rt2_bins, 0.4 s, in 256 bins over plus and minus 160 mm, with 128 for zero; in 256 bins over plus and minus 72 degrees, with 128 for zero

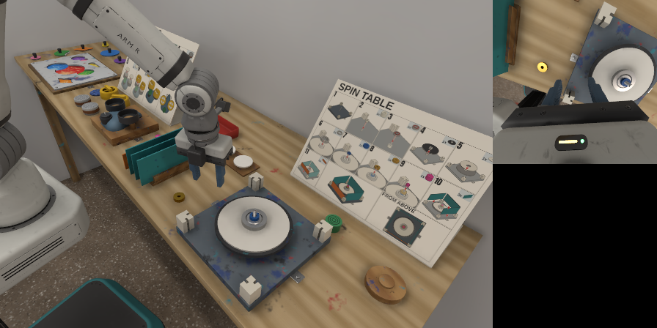R 348 -345 975, 11 3 -99, 25 -97 0, 51. Base. Camera -61 -725 1443, 66 44 -61, 58 -81 4

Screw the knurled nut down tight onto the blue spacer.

0 125 182 96 125 137 152 138 128 128 128
